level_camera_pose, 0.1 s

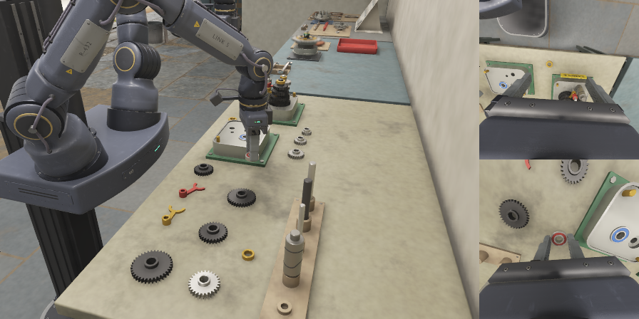R 32 440 825, 0 100 0, -18 0 98, 34. L -45 290 1226, 0 100 0, 29 0 96, 110. Base. Camera 1358, 0 49 87, 100 0 0
R508610456500600500482500598034 L489572557500600500529500596110 B500500500

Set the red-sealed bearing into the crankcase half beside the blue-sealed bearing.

R508608471500600500471500596024 L489573557
